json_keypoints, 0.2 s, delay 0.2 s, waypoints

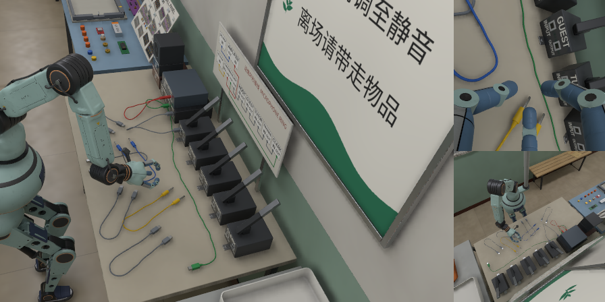R 448 -200 79, 76 32 -57, 60 -68 42, 32, tips 0 -24 147, 21 12 146, -21 12 147. Base. Camera 128 -1348 1358, 34 64 -69, 93 -36 13
{"arm": {"points": [357.0, -238.3, 146.9, 432.3, -182.1, 67.8, 463.8, -217.5, 90.0], "thumb": [0.0, -24.3, 146.7], "index": [21.1, 11.9, 146.3], "middle": [-20.7, 12.2, 146.8]}, "base": [0.0, 0.0, 0.000]}

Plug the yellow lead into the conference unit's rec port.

{"arm": {"points": [352.3, -294.1, 115.4, 424.1, -236.3, 34.1, 457.3, -270.3, 56.2], "thumb": [0.0, -25.0, 146.2], "index": [22.0, 12.7, 146.4], "middle": [-20.6, 12.2, 146.8]}, "base": [0.3, -0.3, 0.000]}
